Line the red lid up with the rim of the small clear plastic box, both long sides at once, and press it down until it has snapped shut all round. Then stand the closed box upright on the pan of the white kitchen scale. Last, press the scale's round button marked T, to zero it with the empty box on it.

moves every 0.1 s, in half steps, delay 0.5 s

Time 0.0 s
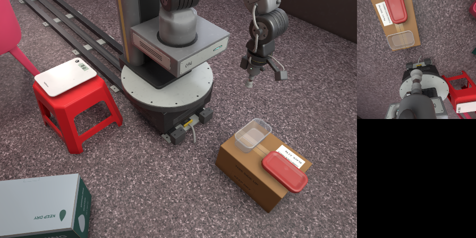C551 R561631392500600500426500433040e522518437

hold
R509510495500494500500
R524524485500486500500
R539540474500476500500
R549550470500464500500
R556558466500452500500
R559562463500444500500
R556560463499440499500
R555556465499438499500
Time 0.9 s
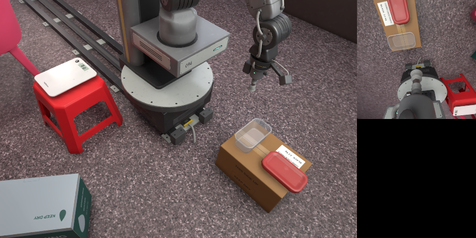C551 R565635390500600500432500427040e524520434

R553556466499438499500
R553556469500440500500
R553556466500440500500
R555558465499438499500
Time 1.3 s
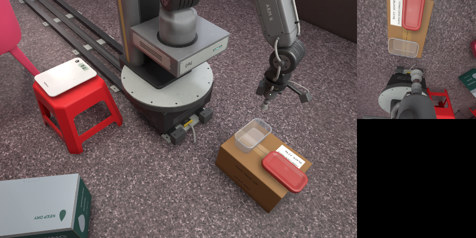C551 R577648382499600501464500407040e533531420

R555562465499440499500
R559566463499440499500
R556564466499448499500
R550560469499460499500
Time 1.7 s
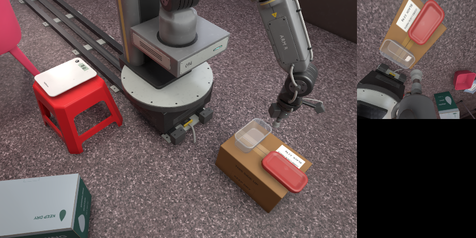C551 R590661375499600501511501401040e539545408

R540552476499476499500
R529542481500490500500
R517526489500496500500
R507510496
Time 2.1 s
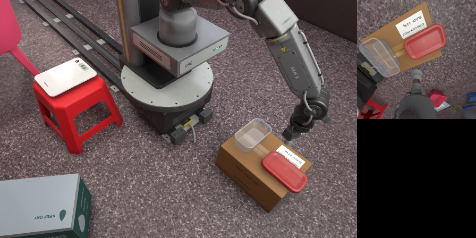C551 R602675366500600500555500416040e545564400

hold
hold
R500502500500500500460
R500520500501500501500
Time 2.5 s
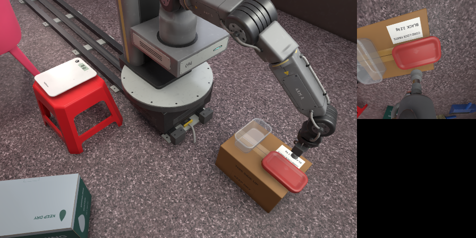C551 R610685361500600501567501426040e551582398

R500540500503500503500
R500556500504500504500
R500562500505500506500
R500562500
R499558501501500501500
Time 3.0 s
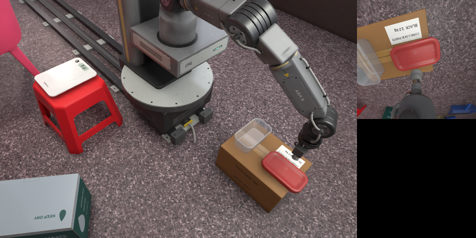C551 R611686361500600500568500426040e552584398

R499550501
R499542501
R499530501
R499520501
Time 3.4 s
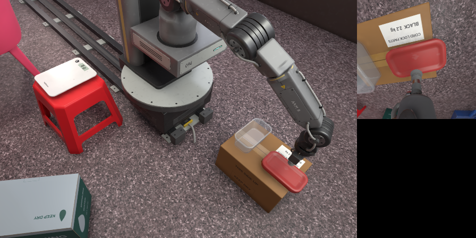C551 R611698361496600504567505426000e554597399

R500510500
hold
hold
R500488500
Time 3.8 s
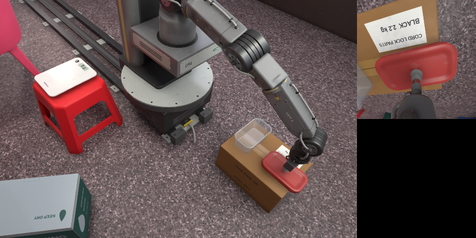C551 R610709361496600505567506426000e556609402

R500466500
R501440499
R500424500501504501500
R491416508503530500500
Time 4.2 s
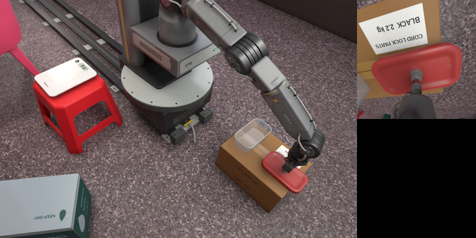C551 R610711361496600504567506426000e556611403

R481422521503558500500
R472450535503574503500e479416495
R463478546504578504500
R459494550505578506500
